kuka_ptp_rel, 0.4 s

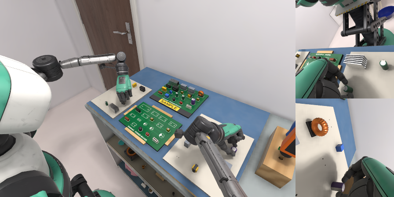R joints 123 64 -115 115 38 -72 41, 600 -336 51, 14 -60 -79, 98 18 3, 12, tips 16 28 124, 16 65 125, 6 45 63, -10 42 56, -22 42 51. L joints 114 44 -103 77 132 -93 -104, 529 196 42, 0 0 -100, 70 71 0, 10, tips 15 -29 125, 15 -64 125, 6 -44 74, -10 -40 66, -21 -39 60. Torso joints 128. Base. Camera 219 -349 551, 51 57 -64, 69 -72 -10

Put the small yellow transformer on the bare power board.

R: PTP_REL {A1 2.50, A2 0.79, A3 2.73, A4 0.54, A5 3.84, A6 -2.25, A7 -3.80}
R: GRIP(16.8)
R: SET_thumb({thumb_x -1.1, thumb_y 0.5, thumb_z 0.0})
R: SET_index({index_x -0.7, index_y 0.8, index_z 0.0})
R: SET_middle({middle_x 0.0, middle_y 0.0, middle_z 5.3})
R: SET_ring({ring_x 0.1, ring_y -1.2, ring_z 5.1})
R: SET_little({little_x 1.1, little_y -1.6, little_z 3.4})
L: PTP_REL {A1 -0.02, A2 -0.06, A3 0.00, A4 -0.08, A5 0.00, A6 -0.02, A7 -0.02}
